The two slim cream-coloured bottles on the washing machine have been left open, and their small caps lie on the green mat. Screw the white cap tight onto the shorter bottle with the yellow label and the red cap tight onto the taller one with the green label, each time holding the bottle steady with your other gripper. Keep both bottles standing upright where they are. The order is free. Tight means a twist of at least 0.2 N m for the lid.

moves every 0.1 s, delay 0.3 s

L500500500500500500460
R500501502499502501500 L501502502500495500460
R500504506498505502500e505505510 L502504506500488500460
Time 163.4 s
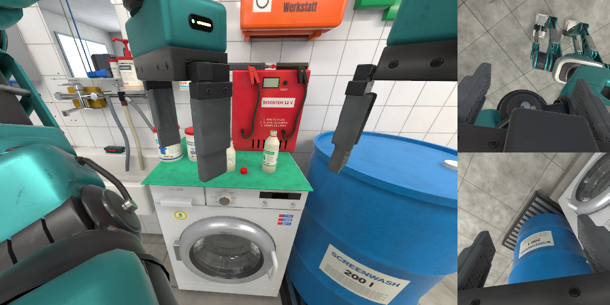C527 R537524274500600500435500576094e562467205 L487524291500600500565500424094e417487305

R500508513496510505500e507508518 L504508513500476500461
R500512519494515509496e505511524 L507512521500463500500
R500515526493520513500e506515529 L508515525500454500500
R499517532492524516500e509519533 L509516527500449500500e504495498
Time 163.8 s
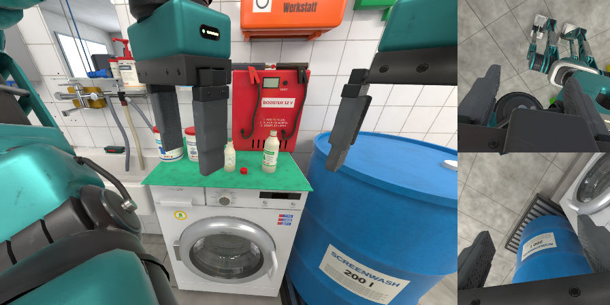C527 R537525276497600498439500579094e563468207 L488525293500600500575500434069e417487305

R499519536493526517500e511522531 L509516528501447500500e507500510
R499520538495527518496e514524526 L509517529501447500500e507502515
R499518539498527519500e517524521 L509517528500447499500e508501512
R499517540500527519500e518523516 L509516527500447499500e509498509
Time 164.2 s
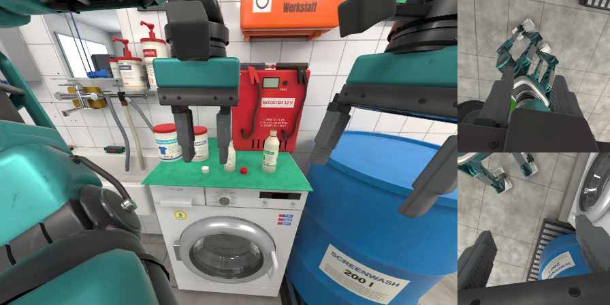C527 R537532289474596492468500595090e566474220 L492532304500600500600500500044e418484302

R500517541502528519500e518522512 L509516527501447500500e511499511
R500517542503528519496e518521507 L509517528501447500500e512499512
R501516543506527519500e519521505 L509517528500447500500e513498510
R502516543508528518500e519521503 L509516528500447500500e514498510
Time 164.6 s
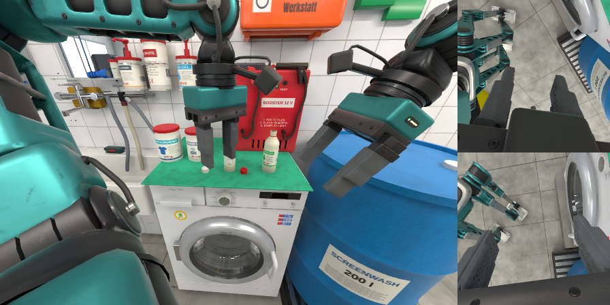C527 R537540306447585505510500600086e573485230 L496539316500600500568500573044e422484307

R503515543510528517500e518521502 L509517527501447500500e513502513
R504514544512528516495e517523503 L509517527501447500500e513503514
R504514545513528515500 L509517528500447500500e514502514
R505513544515527513500 L509516528501447500500e515502513
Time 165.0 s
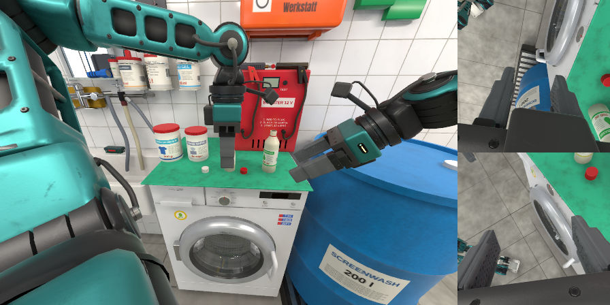C527 R537548325434565537550501587082e580495233 L500547329500600500493500600044e428483312

R506512543517527511500 L509516528501447500500e515502512
R506511543517528510497 L509517527501447499500e516503512
R506510539516526508500 L509517528501447500500e516506514
R505507533515522505500 L509517528500447500500e517506514
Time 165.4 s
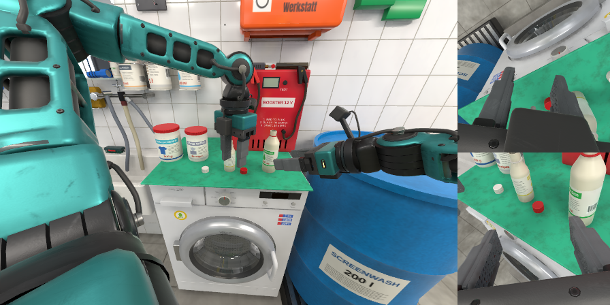C527 R540554345446540574581500559077e587507236 L504554341499600500422500563044e435485319

R504503525512517503500 L509517528500447499500e517507514
R502500516509512502500 L509516527501447500500e516509514
R501499508505507501500 L509516527500448500500e518509513
R501499503 L509517528500447499500e518510513
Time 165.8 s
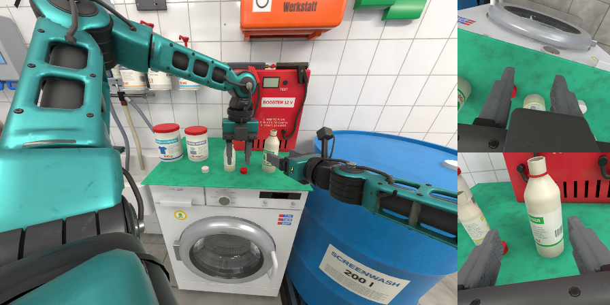C527 R542559361473517595596500527074e588534242 L508562354500600500401500486044e443487324

L509516527501449500500e518510512
L508516525501451500500e517512512
L507513520500460500500e515509508
L504508514500473500500e512504504
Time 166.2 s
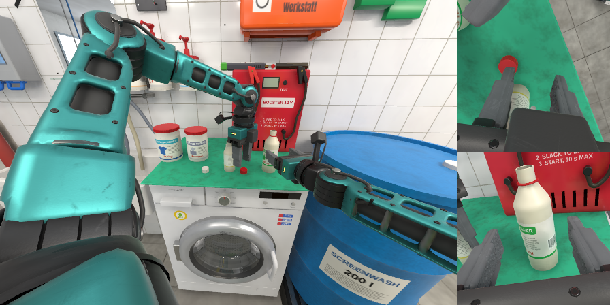C527 R543559364482511598598500518074e585544245 L513570366500600499442500419044e451491331

L502504507501486500500
L501501502501495500500
L500500501
hold
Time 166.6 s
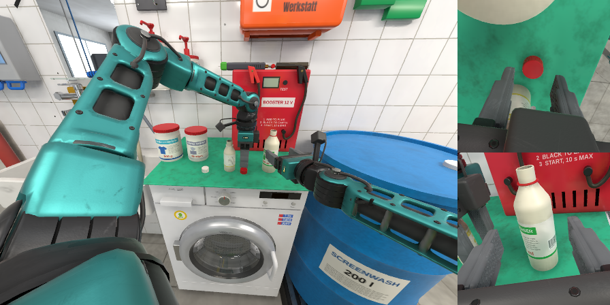C527 R543559364482511598598500519074e585544245 L515575374500600500492500400044e459495334

hold
L500502499
L500506499
L500513499
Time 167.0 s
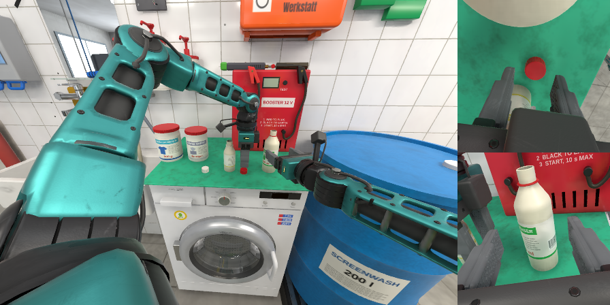C527 R543559364482511598598500519074e585544245 L515575374500600500493500400044e459495334

L500519499
L500518500
L499513500
L500508499
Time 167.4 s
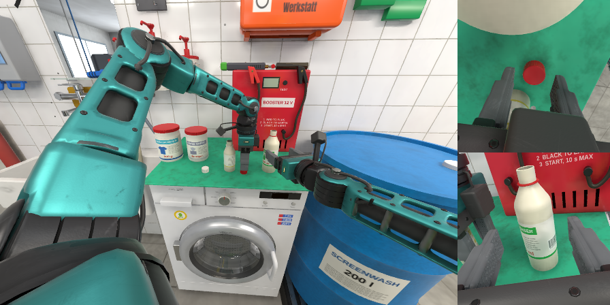C527 R543559364482511598598500519074e585544245 L515579374500600500493500400044e459495335

hold
L500500500
L500499500500500500460
L500500500500500500460
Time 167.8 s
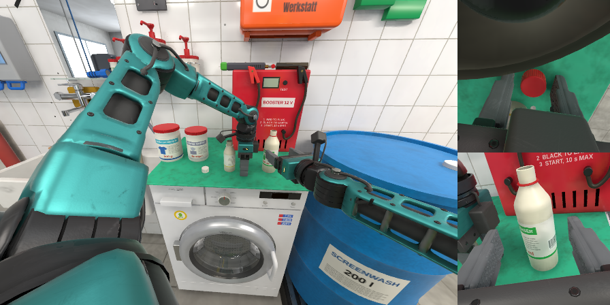C527 R543559364482511598598500519074e585544245 L515584374500600500493500400044e460497336

L500500500500500500460
L500500500500500500467
hold
hold
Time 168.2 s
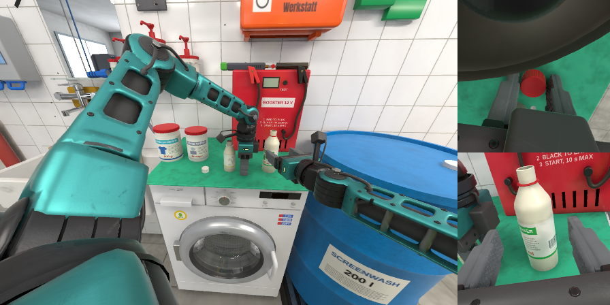C527 R543559364482511598598500519074e585544245 L515584374500600500493500400028e460497336

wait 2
L500495500
R500500501 L500489500
R499500504 L501480501
R499501509 L503472501
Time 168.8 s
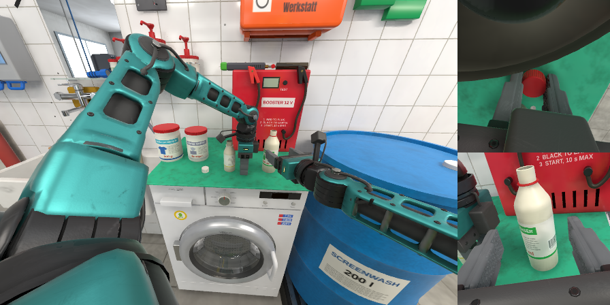C527 R543559364482511598598500519074e585544245 L515584374500600500493500400026e460497336

R497502516 L507463501500498499500
R497502522 L510457501499496499500e499493495
R495502525 L513456502499494499500e502497498
R495502525 L516457503500491499500e509495497
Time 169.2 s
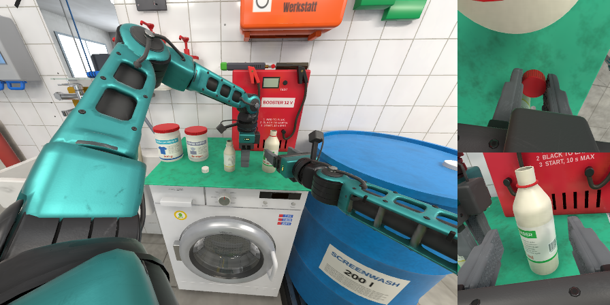C527 R542559369482511598598500519074e581544248 L517571374501600500494501400026e459493333

R496502518 L521458503500490498500e514496498
R498501510 L524459503500490498500e518499500
R500501505 L526462504500490498500e524500500
L528466504501491498500e529500498
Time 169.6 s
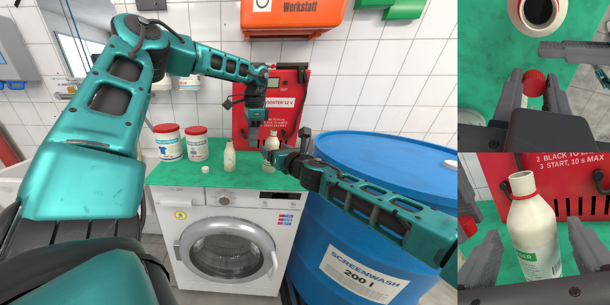C527 R540560378481511598598500519074e572545253 L523553375502600500504500400026e461491332

L527474504501492498500e528507501
R500499500501500500460 L524481503501494499500e524517508
R500500501500500500460 L517492503500495499500e516519510
R500500500500500500460 L510501503500496499500e509514507
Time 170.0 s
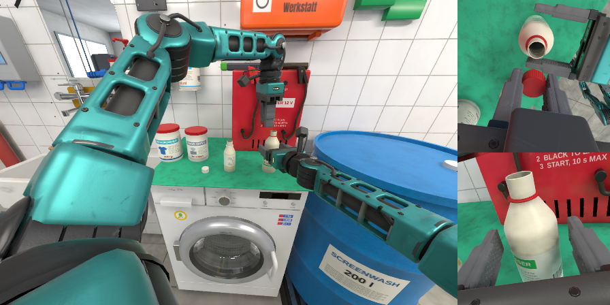C527 R540560380481511598598500519074e567546255 L535537376505600501518500402026e472491332

R500500499500500500460 L505503502e504508504
R500500500500500500460
R500499500500500500460
R500499500500500500490
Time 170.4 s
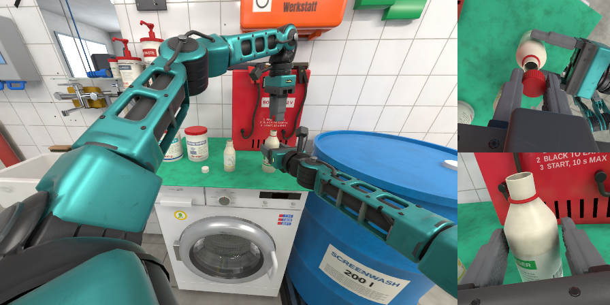C527 R540560380481510598598500519056e567546255 L541534377507600502525500403026e480498335

R500499500500500500490
R500499500500500500490
hold
hold
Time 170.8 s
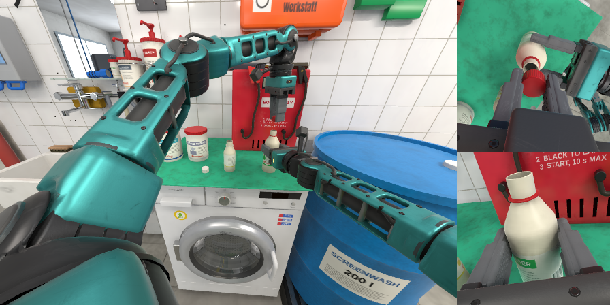C527 R540560380481511598598500519051e567546255 L541534377507600502525500403026e480498335

L499508501499500502500
L497515502499500504500
L497518502499500504500
L498517501499500504500
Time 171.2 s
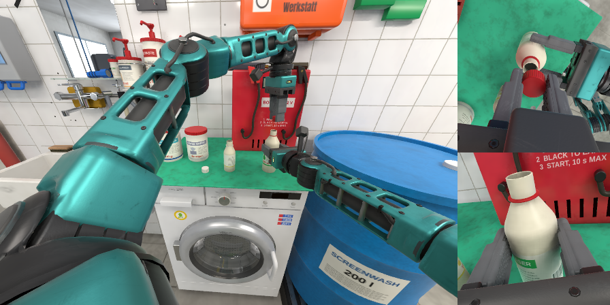C527 R540560380481511598598500519051e567546255 L541535377506600502525500403026e480498335

L500513500
R500500500 L501508499e499506504
L500505500
L499504500
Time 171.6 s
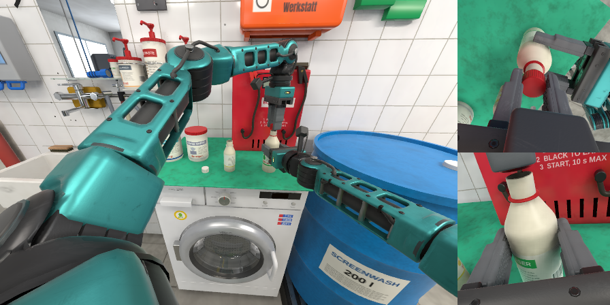C527 R540560380481511598598500519051e567546255 L540542378500600500525500403026e481501336

L500502500
hold
hold
hold
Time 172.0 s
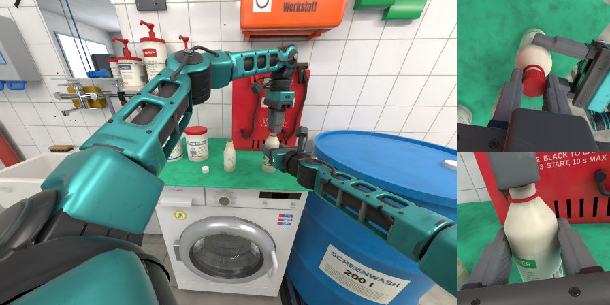C527 R540560380481511598598500519051e567546255 L540545378500600500525500403026e480502337

L500503500
L500505500500502500500
L500504500500511500500
L500502500500524500500
L500502500500538500500
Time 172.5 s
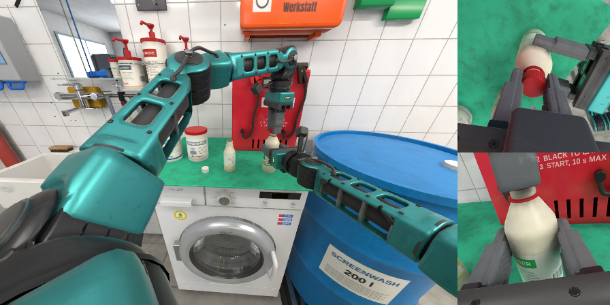C527 R540560380481511598598500519051e567546255 L541546378500600500525500403026e480503337

L500503500500549500500
L500503500500554500500e500506504
L500503500500555501500
L500503500500556500500
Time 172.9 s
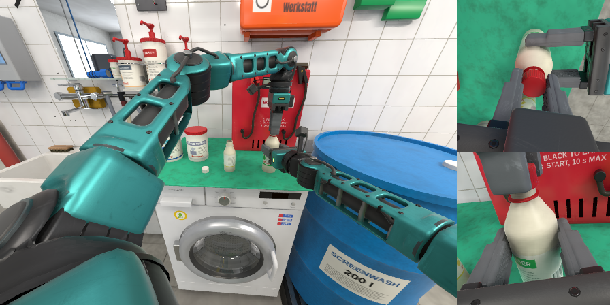C527 R540560380482511598598500519051e567546255 L541546378500600500481500402026e480503337

L500502500500556500500e500506503
L500502500500555501500
L500503500500555501500e501499500
L500503500500555500500
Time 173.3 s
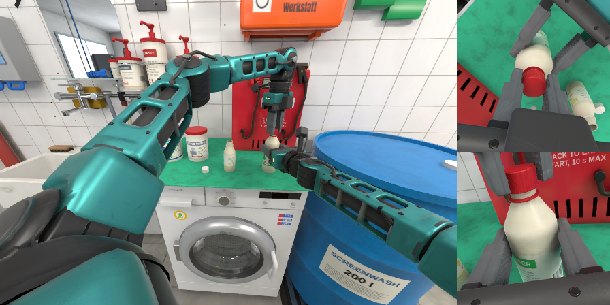C527 R540560380482511598598500518051e567546255 L541546378500600500409500458026e480505339

L500503500500555500500
L500503500500555500500
L500502500501555500500
L500503500501556500500
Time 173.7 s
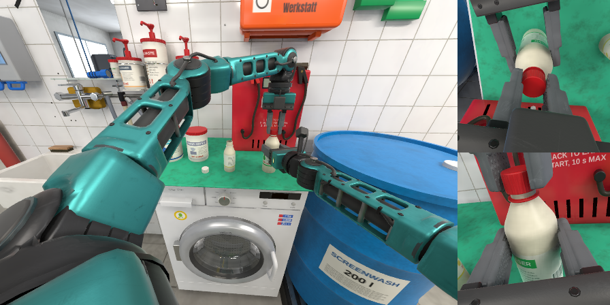C527 R540560380482511598598500519051e567546255 L541546378500600500404501529026e480505339

L500503500500556500500
L500503500500555500500
L500503500501555500500
L500503500501556500500
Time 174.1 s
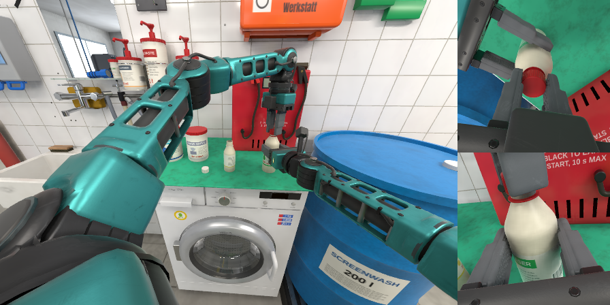C527 R540560380481510598598500519051e567547255 L541546378500600500458500591026e480505339

L500503500500556500500
L500503500500555500500
L500503500500554500500e500498499
L500503500500552500500
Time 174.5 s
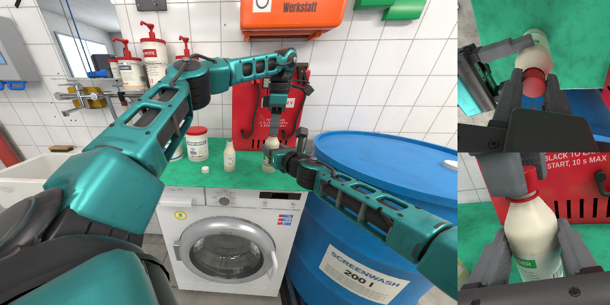C527 R540560380481510598598500519051e567547255 L541546378500600500539500592026e480506339

L500502500500550500500
L500502500500546500500
L500502500500541500500
L500502500500534500500
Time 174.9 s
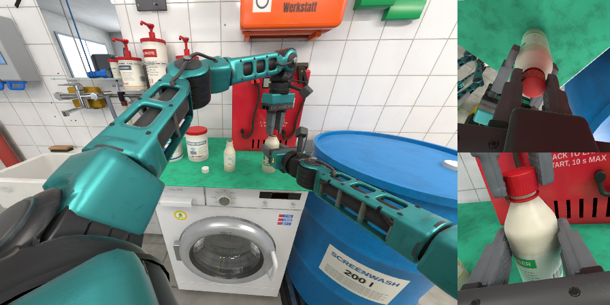C527 R540560380482511598598500518051e567546255 L540546378500600500593500537026e480505339

R500500499501499500490 L500502500500527500500
R499500499500499500490 L499502500500517500500
R499500500500498500490
Le500497499
